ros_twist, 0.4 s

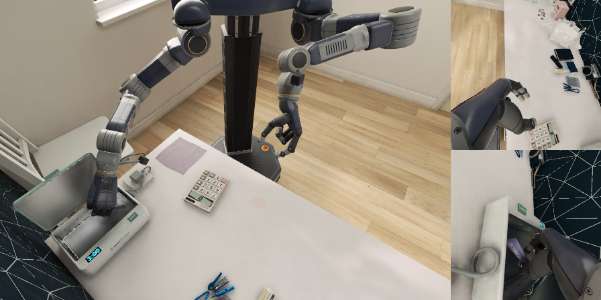R 531 -568 46, 6 -49 -87, 99 13 0, 3, tips 15 32 124, 17 56 125, 7 45 62, -10 43 56, -22 42 51. L 506 -35 235, 27 -71 -65, -54 -67 51, 45, tips 15 -17 125, 23 -77 125, 6 -77 125, -10 -40 66, -21 -39 60. Camera 928 -220 753, -64 8 -77, 15 99 -2

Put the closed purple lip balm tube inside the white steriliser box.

right_twist: {linear: {x: -0.001, y: -0.002, z: -0.050}, angular: {x: 0.00, y: 0.00, z: 0.00}}
right_gripper: {position: 0.000}
right_thumb: {thumb_x: 0.000, thumb_y: 0.000, thumb_z: 0.000}
right_index: {index_x: 0.000, index_y: 0.000, index_z: 0.000}
right_middle: {middle_x: 0.000, middle_y: 0.000, middle_z: 0.000}
right_ring: {ring_x: 0.000, ring_y: 0.000, ring_z: 0.000}
right_little: {little_x: 0.000, little_y: 0.000, little_z: 0.000}
left_twist: {linear: {x: 0.000, y: 0.000, z: 0.000}, angular: {x: 0.00, y: 0.00, z: 0.00}}
left_gripper: {position: 0.046}
left_thumb: {thumb_x: 0.000, thumb_y: 0.000, thumb_z: 0.000}
left_index: {index_x: 0.000, index_y: 0.000, index_z: 0.000}
left_middle: {middle_x: 0.000, middle_y: 0.000, middle_z: 0.000}
left_ring: {ring_x: 0.000, ring_y: 0.000, ring_z: 0.000}
left_little: {little_x: 0.000, little_y: 0.000, little_z: 0.000}
